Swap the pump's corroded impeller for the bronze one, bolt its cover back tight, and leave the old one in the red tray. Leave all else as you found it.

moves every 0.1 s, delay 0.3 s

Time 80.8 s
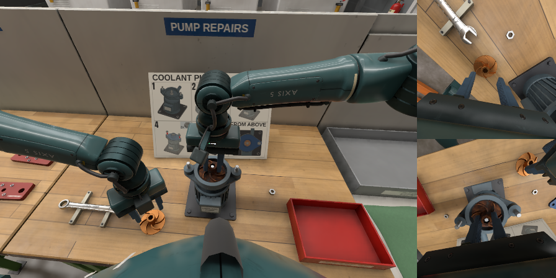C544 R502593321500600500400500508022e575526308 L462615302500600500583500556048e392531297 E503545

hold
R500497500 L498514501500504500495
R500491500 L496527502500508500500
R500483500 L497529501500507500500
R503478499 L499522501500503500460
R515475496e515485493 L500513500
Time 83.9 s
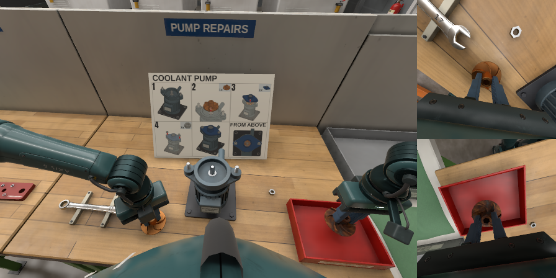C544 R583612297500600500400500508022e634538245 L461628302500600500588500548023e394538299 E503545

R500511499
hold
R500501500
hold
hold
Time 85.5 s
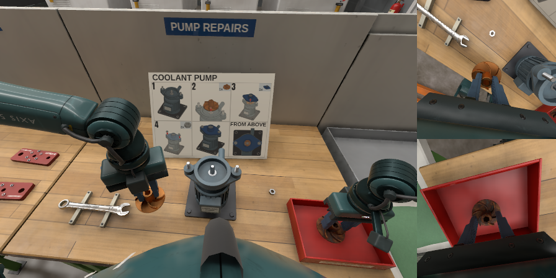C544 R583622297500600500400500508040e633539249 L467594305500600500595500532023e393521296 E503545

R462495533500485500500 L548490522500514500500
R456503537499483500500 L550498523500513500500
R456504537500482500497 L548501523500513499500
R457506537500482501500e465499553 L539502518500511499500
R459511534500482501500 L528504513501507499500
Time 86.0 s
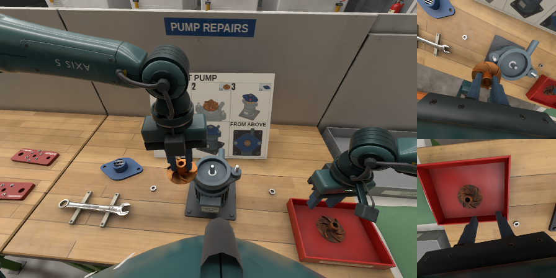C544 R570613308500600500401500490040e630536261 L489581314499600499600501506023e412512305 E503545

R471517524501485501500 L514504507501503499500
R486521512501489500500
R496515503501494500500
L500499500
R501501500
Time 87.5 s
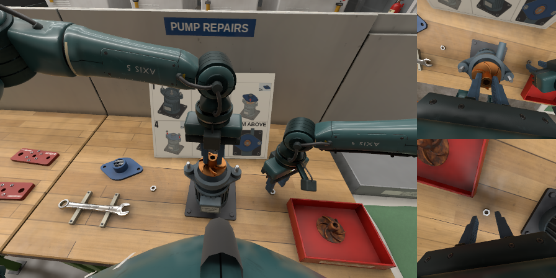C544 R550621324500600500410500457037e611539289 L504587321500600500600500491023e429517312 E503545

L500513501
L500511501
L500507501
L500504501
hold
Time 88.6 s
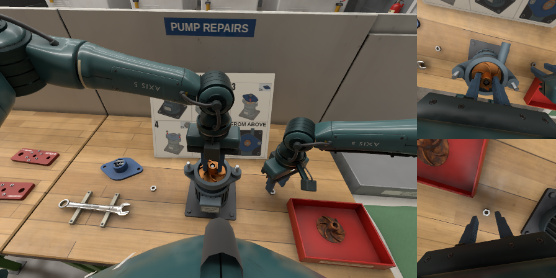C544 R550621324500600500410500457037e611539289 L504595321500600500600500491031e430521314 E503545

hold
L500494500
L500484500
L495475501
L485469504
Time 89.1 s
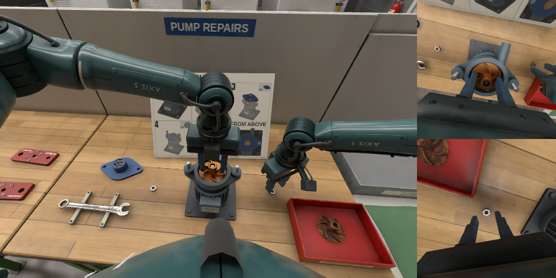C544 R550621324500600500410500457037e611539289 L504595321500600500600500491041e430521314 E503545

L470474510500500500505
L455488515e459494486
L445501518500500500504e454501483
L442507518
L444514518500500500504
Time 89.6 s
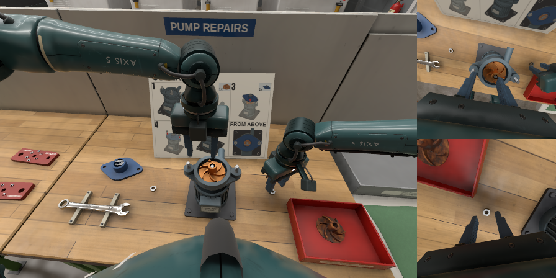C544 R550621324500600500410500457037e611539289 L495582324500600500600500491046e423516311 E503545

L446522517
L448527517500500501504
L449529517
L450530517500500500504e477513483
L450531517
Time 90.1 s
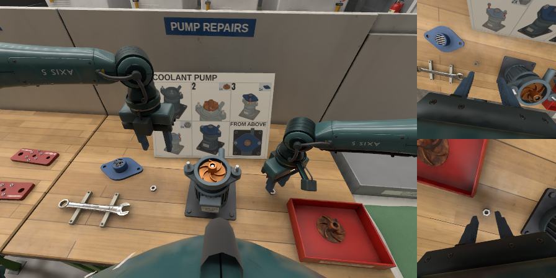C544 R550621324500600500410500457037e611539289 L464589334500600500600500491057e399521301 E503545

L449530517500499500505
L449531517
L455527515
L465521511
L478512507
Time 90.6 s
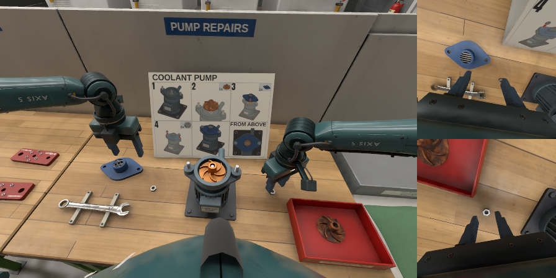C544 R550621324500600500410500457037e611539289 L437606344500600500600500492067e387529291 E503545

L491505503
hold
hold
hold
hold
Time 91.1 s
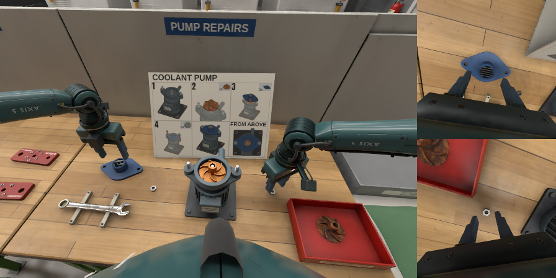C544 R550621324500600500410500457037e611539289 L423614348500600500600500492067e383534288 E503545

L500511501500500500496
L500522501
L500525500
L500520500
L500517500
L500515500
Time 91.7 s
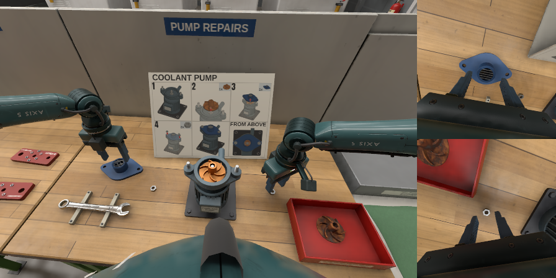C544 R550621324500600500410500457037e611539289 L424618348500600500600500492063e384536289 E503545

L500509500
hold
hold
L500500500500500500460
L500500500500500500460
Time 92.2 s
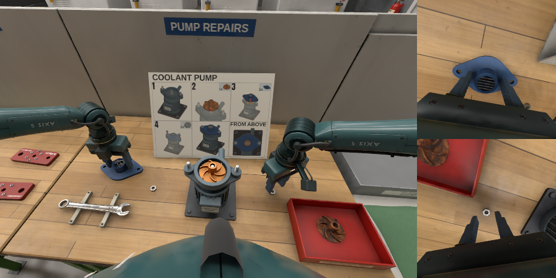C544 R550621324500600500410500457037e611539289 L424627348500600500600500492063e386539291 E503545

L500500500500500500460
L500500500500500500460
L500500500500500500460
L500500500500500500490
L500500500500500500490
L500500500500500500490
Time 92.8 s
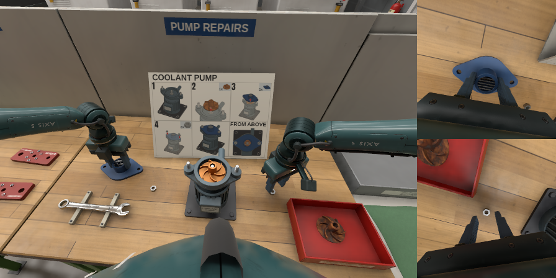C544 R550621324500600500410500457037e611539289 L424627348500600500600500492046e386539291 E503545

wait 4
L500490500e499492500
L501479500
L507465498
L515458494
L527458489
L537463484
L542466481
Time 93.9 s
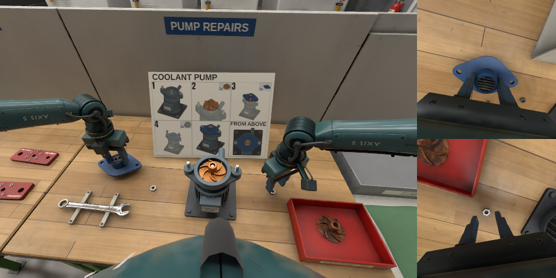C544 R550621324500600500410500457037e611539289 L425619347500600500600500492046e385535289 E503545

L542467481
L542467481e515482512
L542467482
L544469481
L545472480
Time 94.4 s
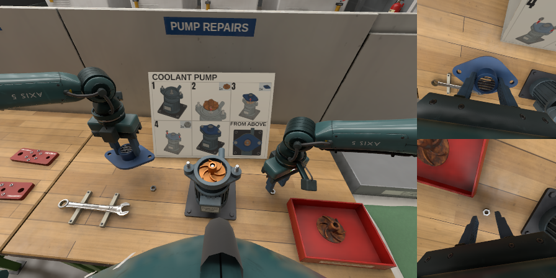C544 R550621324500600500410500457037e611539289 L444599339500600500600500492046e387527291 E503545

L547479480
L549487479
L551494478e538487520
L552497478500500500500
L552499478
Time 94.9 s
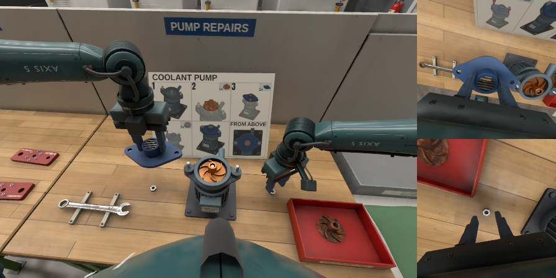C544 R550621324500600500410500457037e611539289 L468584329500600500600500492046e398519299 E503545

L550499479
L541499482500501500500
L529499487
L515499493
L505499498
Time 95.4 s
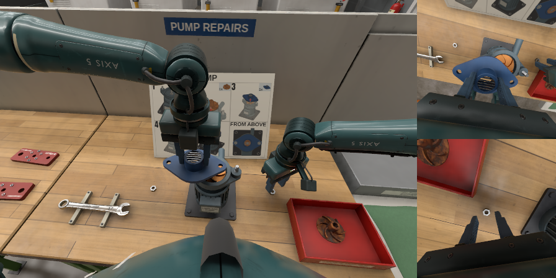C544 R550621324500600500410500457037e611539289 L495582317500600500600500492046e421514309 E503545

hold
hold
R500510500500500500492 L500501507
R500520500 L500503513
R500521500 L501506518
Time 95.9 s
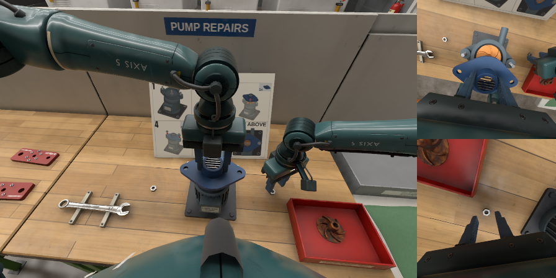C544 R550621324500600500410500457037e611539289 L504582313500600500600500491046e429513311 E503545

R500515500500501500471 L501508519
R500507500 L501510513
R500502500500500500500 L500511504
L500511500
L500511499
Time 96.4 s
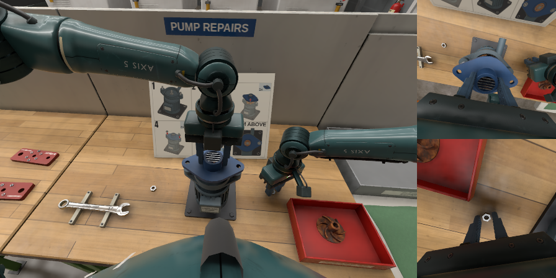C544 R550629324500600500409500458020e610543290 L504585320500600499600500491046e429516312 E503545

L500509500
L500507500
hold
L500503500
hold
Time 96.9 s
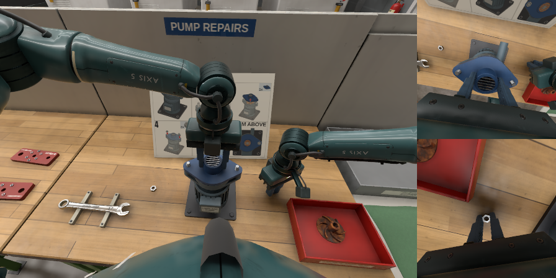C544 R550629324500600500409500458016e609543290 L504591321500600500600500491046e430519313 E503545

hold
L500504500500499501517
hold
L500503500500500500500
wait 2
L500499500
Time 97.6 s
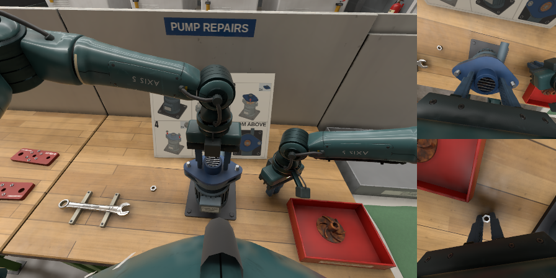C544 R550629324500600500409500458016e609543290 L504592321500600500600500492058e430520313 E503545

hold
hold
L500495500
L500485500
R499493500 L497475500500498500500
R498481500 L490468501500494500500
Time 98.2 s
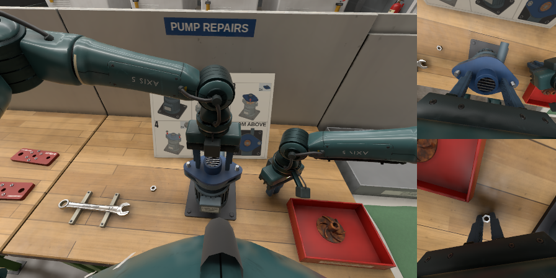C544 R550629324500600500409500458016e609543290 L504592321500600500600500491063e430520313 E503545

R496465500500501500500 L476474503500485500494
R493451500500502500500 L457491505500474501500e462490486
R488443499500502500500 L446506507500466501490e454497483
R482441498499502500500 L444513507500464500500e452503480
R475444497499502500500e488472508 L448521507500463500486e457509481
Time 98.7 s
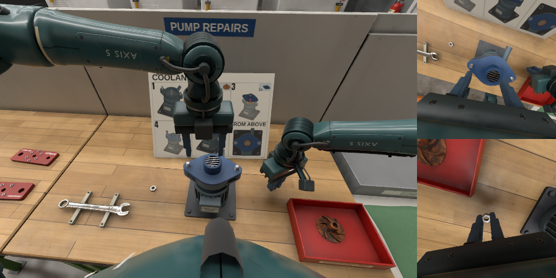C544 R549621324500600500409500458016e610540289 L499580322500600500600500502063e424514310 E503545

R470448497500502500500e482472512 L454531506499463500500e465513483
R462455496500502500500 L461540505499463500491
R453466495 L467546504500464501500
R453479495500502500500 L473551504500464501496
R460490495 L479554503500464501500
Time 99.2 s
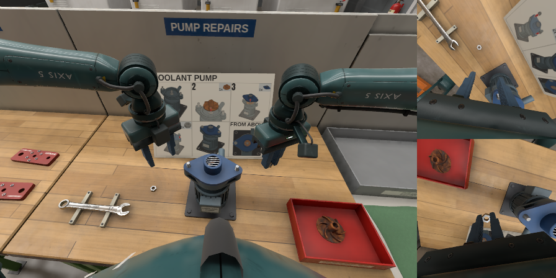C544 R537589323500600501407500462016e607525292 L469591326501600500573500569045e401516301 E503545

R474497497 L486549502500468501500
R489500499 L492538501500475500500
L496524501501484500500
L498510500
L500502500500499500497
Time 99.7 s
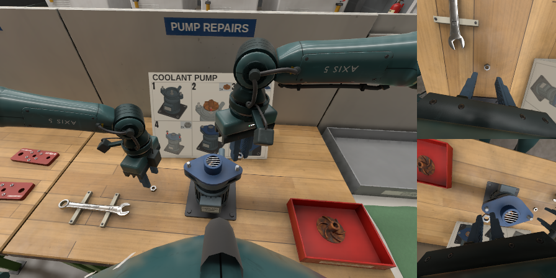C544 R518581320500600500407500464016e590519301 L458615327500600499523501597040e395529299 E503545

L500500500500500500497
hold
hold
hold
R500504499 L500510501500500500492
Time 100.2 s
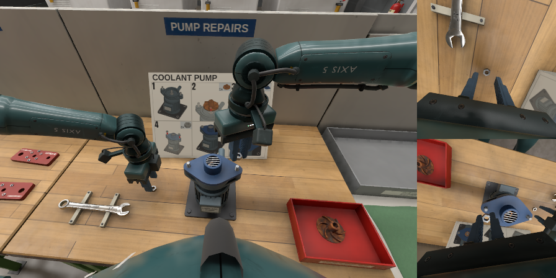C544 R517581320500600500407500464016e590520301 L456622328500600500509500600037e395532299 E503545

R501509499 L499520501e506506505
R501515499 L499522500500501500500e506507505
R501518498 L500516500500501500471
R501516498 L500508500
R500511499
R500508500
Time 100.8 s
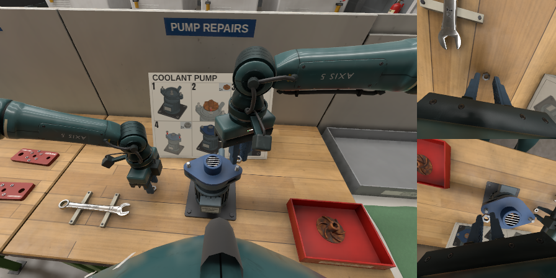C544 R517585320500600500407500464016e590521301 L456628328500600500509500600029e397535301 E503545

R500506500500502500500
R500503501500512500500e498497500
R500503501500525500500
R500503501500541499500
R500503501500553499500 L500499500500501500500
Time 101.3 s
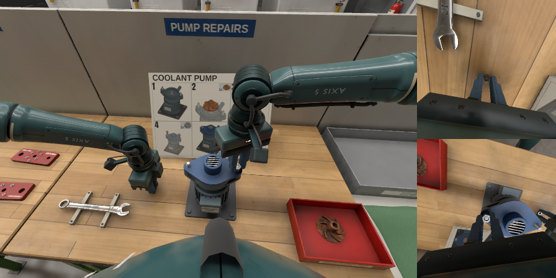C544 R517590319500600500406500465016e590524302 L456630328500600500509500600016e397536301 E503545

R500503501500559500500e497495500 L499489498500505500500
R500503501500560500500 L497475496500510500500
R500503501500560499500 L495459493500516500500
R500502501500560499500 L494448490499522500500
R500502501501560499500e498492499 L493443489499524500500
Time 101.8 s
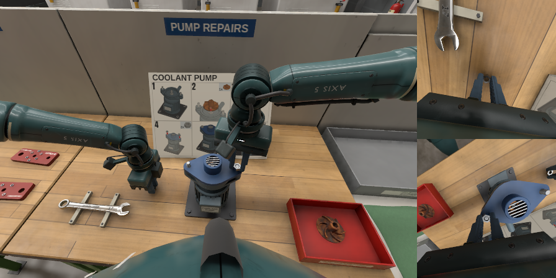C544 R517590319500600500409500540016e589522302 L456628327500600500512500599016e396535301 E503545

R500502501501560499500 L493442488499524500500
R500502501501560499500 L493442488500524500500e486476478
R500502501500560499500 L493444489500524500500e488479479
R500502501500560500500 L494455491499519500500e492485484
R500502501501560499500 L496468494499514500500
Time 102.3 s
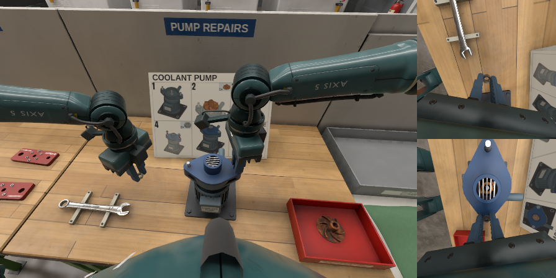C544 R517590319500600500494500600016e588518302 L453601322500600500548500588016e387523291 E503545

R500502501500560499500e496490499 L498483497499508500500
R500502501500560499500
R500502501501560499500 L500500501500500500500
R500502501501560499500
R500502501500560499500e495489498 L500500501
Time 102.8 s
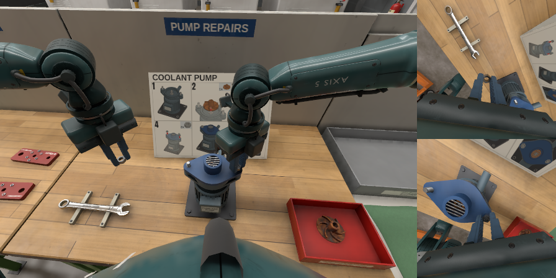C544 R517590319500600500586500551016e587514301 L450580318500600500572500569016e383516283 E503545

R500502501500560499500
R500501501500560499500
R500501501500558499500
R500501501500548499500
R500501501500535499500e494490498
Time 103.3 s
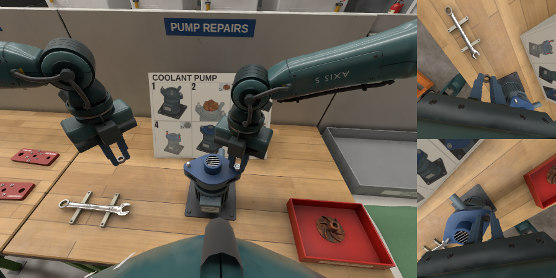C544 R517590319500600500584500446016e585509300 L450580318500600500572500569016e383516283 E503545

R500501501500519500500
R500501501500507500500
hold
hold
R500501501500500500510
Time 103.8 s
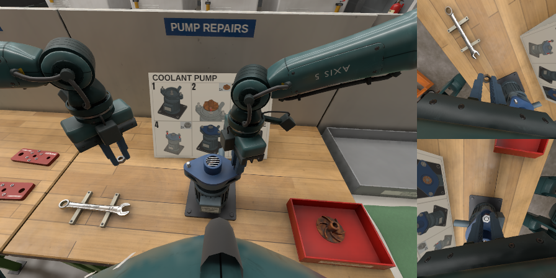C544 R517591319500600499527500404016e583505299 L450580318500600500572500569016e383516283 E503545

hold
hold
hold
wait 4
R500500500500494500500
R500500500500482500500
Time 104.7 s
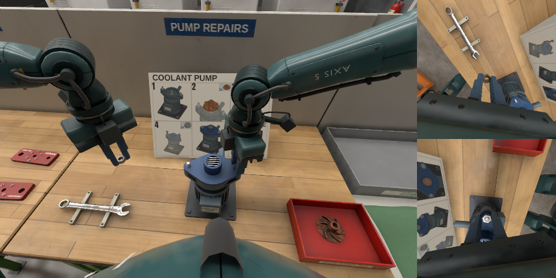C544 R517591320500600499524500403026e583505299 L450580318500600500572500569016e383516283 E503545

R500500500500467500500
R500500500500453500500
R500500500500444501500
R500500500500442501500
R500500500500441500500e503508502
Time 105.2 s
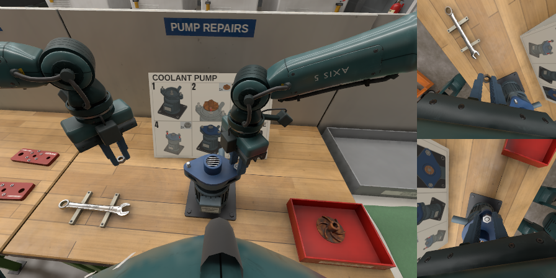C544 R517591319500600499549500413026e584507299 L450580318500600500572500569016e383516283 E503545

R500500500500441500500
R500500500500441500500
R500500500500441501500
R500500500500441501500e503507501
R500500500500441500500
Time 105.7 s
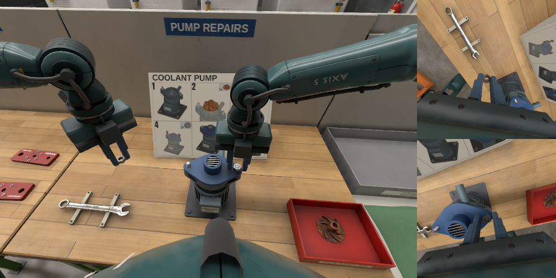C544 R517591320500600500600500500026e586512301 L450580318500600500572500569016e383516283 E503545

R500500500500441500500
R500500500499441500500
R500500500499442501500e501507501
R500500500499442501500
R500500500500441501500
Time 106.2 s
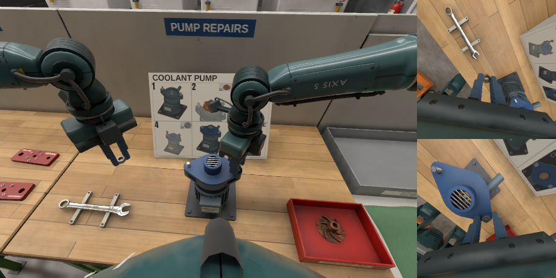C544 R517591320500600500555499583026e588517301 L450580318500600500572500569016e383516283 E503545

R500500500500441500500e501506501
R500500500500441500500
R500500500500441500500
R500500500500441501500e501504500
R500500500499441501500
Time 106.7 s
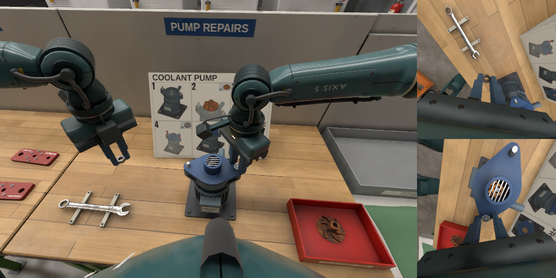C544 R517591320500600500443500582026e589520302 L450580318500600500572500569016e383516283 E503545

R500500500499441500500
R500500500500441500500
R500500500500448500500e499502501
R500501499500460500500
R500500500500474500474
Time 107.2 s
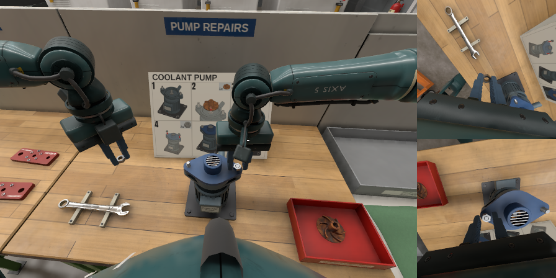C544 R517590320500600500401500487026e590523302 L450580318500600500572500569016e383516283 E503545

R500500500500488500500
hold
hold
hold
hold
